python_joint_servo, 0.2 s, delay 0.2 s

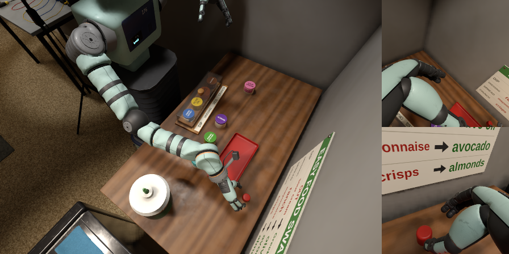R joints 49 25 -9 52 20 -57 100, 722 -336 59, 52 32 -79, 53 -85 1, 49, tips 13 9 105, 17 70 105, 3 70 105. L joints 127 47 -75 118 110 -109 -142, 432 -30 452, 57 -65 -51, -57 -76 32, 81, tips 13 10 103, 18 -89 104, 3 -89 105. Torso joints 294. Camera 667 -538 778, -29 43 -86, 86 51 -4
right.servo_j([0.858, 0.444, -0.162, 0.905, 0.348, -0.993, 1.738])
right.gripper.move(0.049)
right.move_thumb(0.013, 0.009, 0.105)
right.move_index(0.017, 0.070, 0.105)
right.move_middle(0.003, 0.070, 0.105)
left.servo_j([2.212, 0.816, -1.309, 2.059, 1.918, -1.898, -2.485])
left.gripper.move(0.081)
left.move_thumb(0.013, 0.010, 0.103)
left.move_index(0.018, -0.089, 0.104)
left.move_middle(0.003, -0.089, 0.105)
torso.move(0.294)

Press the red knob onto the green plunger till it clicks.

right.servo_j([0.960, 0.394, -0.213, 0.625, 0.257, -0.787, 1.731])
right.gripper.move(0.027)
right.move_thumb(0.013, 0.017, 0.104)
right.move_index(0.017, 0.064, 0.105)
right.move_middle(0.003, 0.065, 0.105)
